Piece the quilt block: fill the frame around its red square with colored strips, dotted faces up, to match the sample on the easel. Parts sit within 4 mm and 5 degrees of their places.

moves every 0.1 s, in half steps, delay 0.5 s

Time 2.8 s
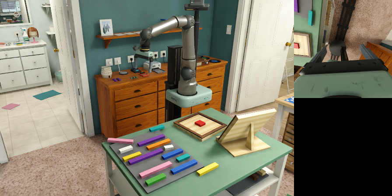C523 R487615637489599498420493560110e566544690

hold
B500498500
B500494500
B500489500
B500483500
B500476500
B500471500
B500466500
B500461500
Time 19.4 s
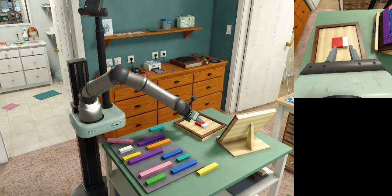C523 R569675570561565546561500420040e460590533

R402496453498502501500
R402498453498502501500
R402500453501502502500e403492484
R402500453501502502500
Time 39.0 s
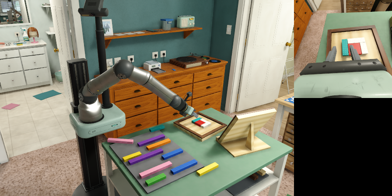C523 R567677592561564545560499420043e463584542

R395502473501506502500
R397508473500508500500
R416518479
R441530486501502502500
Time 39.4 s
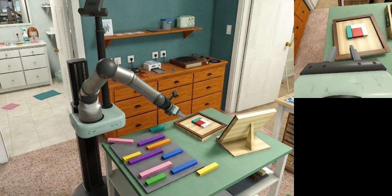C523 R544674585563566541555499416046e444580528

R469534494
R489532497e504528482
R500522500e511516492
R503510501e507510496
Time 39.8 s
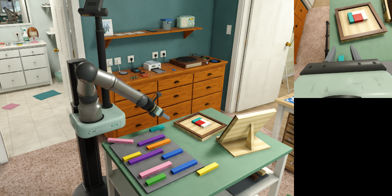C523 R521674579565567536549499413046e422582517

R500504500
hold
hold
hold
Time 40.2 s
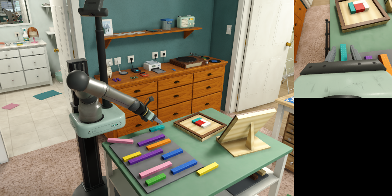C523 R512680577565567536549500413046e416589511

hold
R500514500498500501500
R503528501
R503530501
R501524502500500500490
R501514502
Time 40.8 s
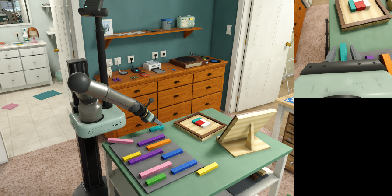C523 R512682577565567536549500413046e417591510

R500508500
hold
hold
R500500500500500500476
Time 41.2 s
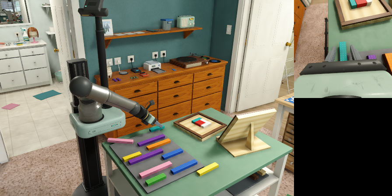C523 R513687577565568535549499413046e419596507

hold
hold
hold
hold
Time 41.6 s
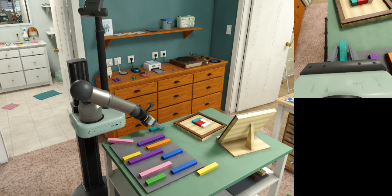C523 R513689578565567535549499413036e419599506

hold
R500482500
R502460499500502500500
R510446502500510500500
R522442499500518500500
R535454497500528500500
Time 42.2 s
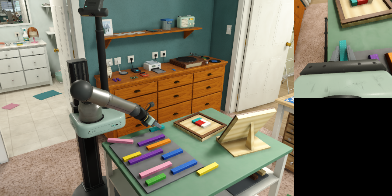C523 R513689578565567535549499413023e419599506

R545470499499534498500
R549484499499536498500
R551488498500538500500
R551490498500538500500
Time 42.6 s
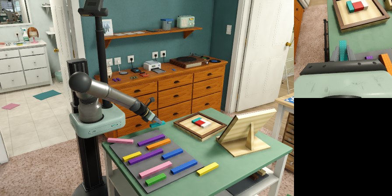C523 R514680578566568532544499410023e418591510

R553494497500536500500
R553496497500538500500
R551496498500538500500
R552496499499536498500
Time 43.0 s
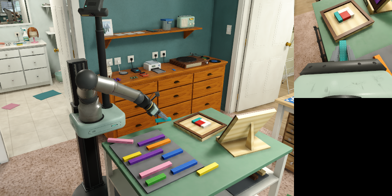C523 R524674577573567514520499402023e425589513

R551498498499536498500
R551500498500538500500
R552498499500538500500
R551498498498538501500e566520546
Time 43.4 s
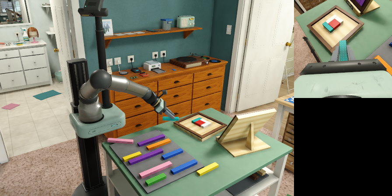C523 R536672577573568493491500400023e440591518

R551500498498536501500
R549502499500536500500
R550500500499536498500
R552504499500536500500
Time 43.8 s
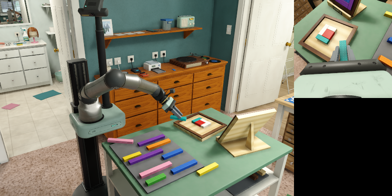C523 R548672576569567472463500407023e456592527

R554508498500536500500
R554518498499526498500
R548528501499512498500
R530532497500504500500
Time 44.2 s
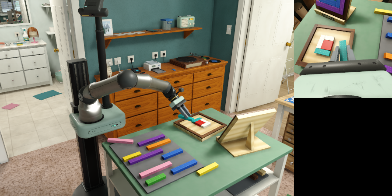C523 R559672576558567454438500422023e470597537

R511528499
R503520501
R501510502
hold
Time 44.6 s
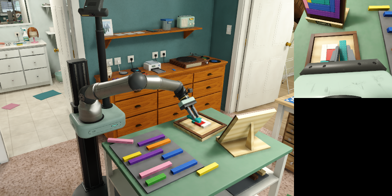C523 R571675576546567442422499438023e481604549

hold
R499500498
hold
hold
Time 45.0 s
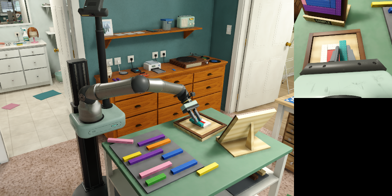C523 R574680576545567442421499438023e485609552

hold
R500502500
R497504499
R497508499
R500510500
R501510502
R501508502
R502508499
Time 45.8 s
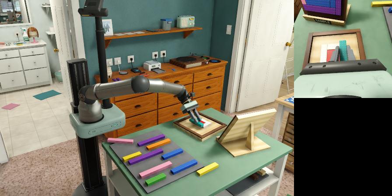C523 R573681575545567442421500438023e485609552

R502510499
R500508500
hold
R500502500502500499517
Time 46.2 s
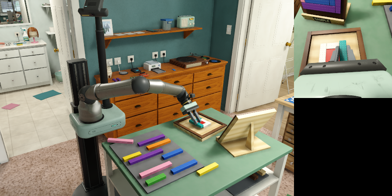C523 R573683575545567442421499438023e485610552

Re502510495
R500500500500500500500
hold
hold
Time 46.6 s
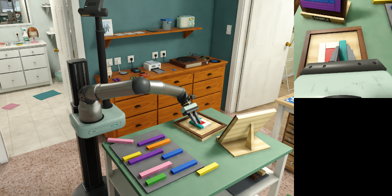C523 R573685575545567442421499438023e486611552

hold
R496482505
R487466505500498500500
R466460491500494500500
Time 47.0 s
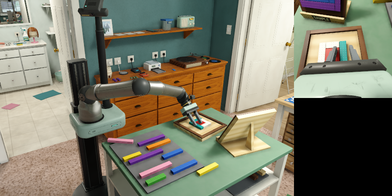C523 R573685575546568442421500438040e486612551

R447462474500488500497
R433470459500478500500
R425480449500472500500
R421488442500470500500e403458416
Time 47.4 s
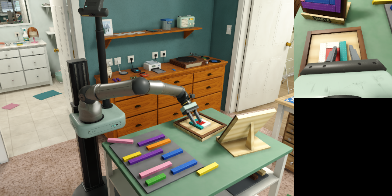C523 R573682576546567442421500438040e485611551

R420492443500468500500e395466418
R421494442500468500500e385466425
R421496442500468500497e379470435
R421496442500468500500e372476444
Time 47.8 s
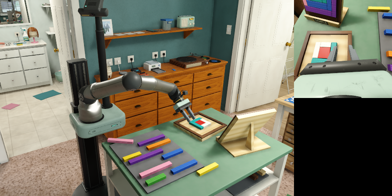C523 R560675569553567448430500428037e475601541

R420498443500468500500e364480453
R420498443500468500500e360484464
R421498442500468500500e358486476
R422498440500466500500e359484491
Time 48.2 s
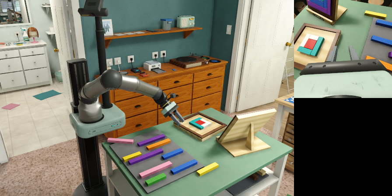C523 R540673555566566464452500412034e445591520

R420500441500466500497
R420500441500468500500
R420500441500468500500
R421502442502468499500
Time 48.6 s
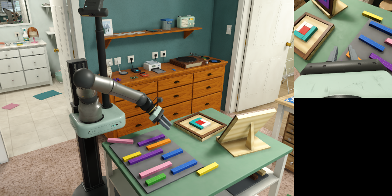C523 R525672544572566479472500404034e422587513

R421502442502468499500
R420504441500466500500
R419504441500466500497
R419506441502466499500
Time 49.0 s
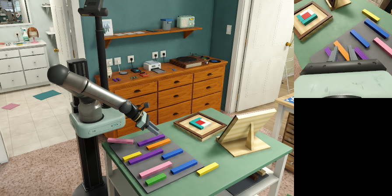C523 R507672531575566497497499400031e393582515

R419506441501468502500e484508500
R419508441501470502500
R421512442500472500500
R437520450500482500500
